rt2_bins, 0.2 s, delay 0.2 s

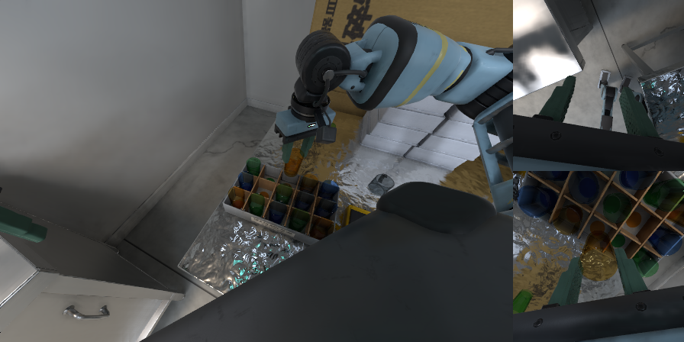R 432 -250 160, 1 1 -100, 5 100 1, 42. L 419 257 221, -1 1 -100, 2 -100 -1, 57. Base. Head -26 52. Camera 204 -33 474, 56 -27 -79, -43 -90 0

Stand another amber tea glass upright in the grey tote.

0 128 128 102 128 128 128 178 128 128 128 128 128 128 123 128 128 128 128 128
